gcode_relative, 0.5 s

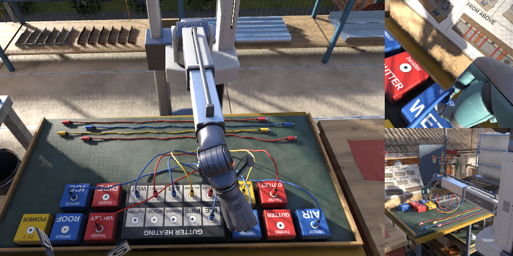R 856 106 83, -9 21 -97, 95 31 -2, 0, tips 16 39 122, 16 62 122, 7 33 70, -8 29 64, -17 31 56. Base. Camera 1138 -63 849, -64 4 -77, 6 100 0

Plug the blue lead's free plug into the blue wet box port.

G91 G1 X0.8 Y0.0 Z-6.0 A2.4 B-1.0 C0.0 S0.0
M100 (thumb) 3.0 21.1 -16.7
M100 (index) 5.8 -24.0 -14.9
M100 (middle) 0.0 0.0 1.2
M100 (ring) -0.5 -0.2 0.3
M100 (little) 0.8 -0.1 1.1
